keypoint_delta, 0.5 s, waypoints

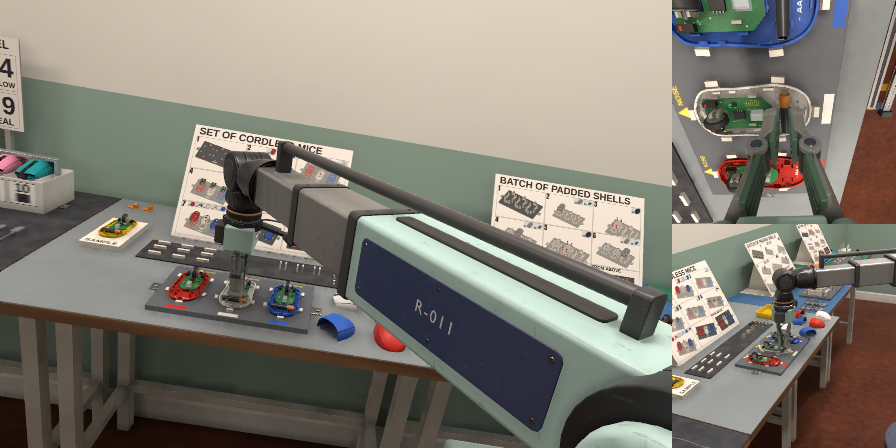R -121 429 786, 0 100 0, -1 0 -100, 8. Camera 1275, 5 33 94, 99 -16 0

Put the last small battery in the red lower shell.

R634479642501500510500500491
